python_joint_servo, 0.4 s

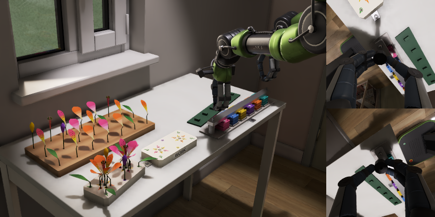R joints 12 -16 93 -14 -38 -158, 395 -302 116, 0 0 -100, -90 43 0, 21, tips 0 -21 145, 12 18 146, -12 18 145. L joints -25 -14 90 14 -38 159, 382 63 113, 0 0 -100, 79 -62 0, 22, tips 0 20 145, 12 -20 147, -12 -18 146. Torso joints 835. Base. Camera -185 1027 608, 58 -70 -43, -76 -65 4
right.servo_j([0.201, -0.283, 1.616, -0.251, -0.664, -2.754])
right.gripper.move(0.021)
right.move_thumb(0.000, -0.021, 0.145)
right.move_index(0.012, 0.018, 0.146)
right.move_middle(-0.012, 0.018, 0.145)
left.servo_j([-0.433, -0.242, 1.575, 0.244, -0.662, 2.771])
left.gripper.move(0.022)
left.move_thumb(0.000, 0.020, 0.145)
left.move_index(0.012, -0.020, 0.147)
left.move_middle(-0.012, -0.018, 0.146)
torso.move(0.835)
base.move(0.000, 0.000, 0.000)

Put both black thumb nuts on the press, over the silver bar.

right.servo_j([0.212, -0.279, 1.587, -0.209, -0.627, -2.826])
right.gripper.move(0.006)
right.move_thumb(0.000, -0.012, 0.142)
right.move_index(0.012, 0.009, 0.143)
right.move_middle(-0.012, 0.012, 0.143)
left.servo_j([-0.449, -0.236, 1.545, 0.189, -0.622, 2.855])
left.gripper.move(0.006)
left.move_thumb(0.000, 0.012, 0.142)
left.move_index(0.012, -0.012, 0.144)
left.move_middle(-0.012, -0.012, 0.144)
